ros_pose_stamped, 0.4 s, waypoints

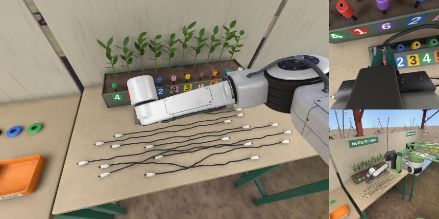R 951 178 87, 58 -1 -81, -1 -100 1, 11. Base. Head -12 50. Camera 518 179 536, 63 -13 -77, -21 -98 0
pose: {position: {x: 0.9509, y: 0.1778, z: 0.0872}, orientation: {x: 0.952, y: -0.003, z: 0.307, w: 0.004}}
gripper: {position: 0.0111}
base: {forward: 0.0000, left: 0.0000, turn_left: 0.000}
head: {pan: -0.209, tilt: 0.872}

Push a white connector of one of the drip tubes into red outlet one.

pose: {position: {x: 0.9506, y: 0.1777, z: 0.0694}, orientation: {x: 0.954, y: -0.004, z: 0.300, w: 0.003}}
gripper: {position: 0.0000}
base: {forward: 0.0001, left: 0.0000, turn_left: 0.000}
